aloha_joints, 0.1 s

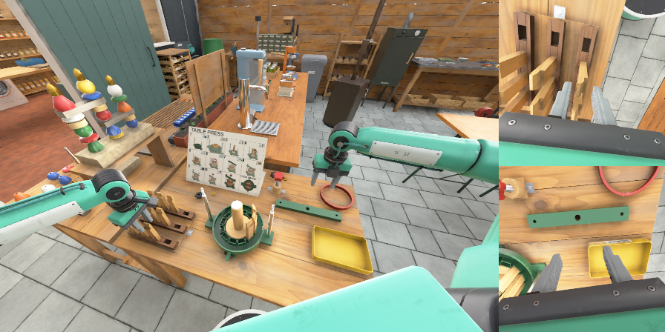R joints 101 74 -107 118 -90 83 -112, 481 -390 222, 0 0 -100, -41 -91 0, 60. L joints 77 57 -91 114 79 -82 -62, 516 271 145, 1 -1 -100, -87 50 -1, 30. Torso joints 676. Base. Camera 136 -20 694, 72 -17 -67, -24 -97 0
[1.352, 0.990, -1.580, 1.990, 1.376, -1.433, -1.079, 0.27, 1.768, 1.288, -1.866, 2.059, -1.574, 1.452, -1.960, 0.55, 0.676, 0.000, 0.000, 0.000]

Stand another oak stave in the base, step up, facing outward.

[1.317, 0.980, -1.602, 1.968, 1.338, -1.393, -1.082, 0.27, 1.767, 1.289, -1.867, 2.059, -1.576, 1.450, -1.960, 0.55, 0.677, 0.000, 0.000, 0.000]
